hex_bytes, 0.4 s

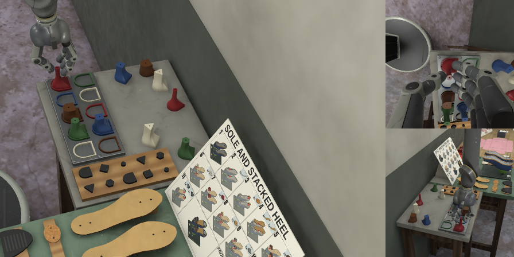R -257 1335 1417, 10 99 4, 93 -11 35, 16, tips 0 -20 176, 30 14 177, 0 18 179, -30 13 177. Base. Camera 1437, 9 74 67, 99 -12 0

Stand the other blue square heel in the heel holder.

805A307348207CD9F8C7B8007B180580087480C80084E80480087480C800800800
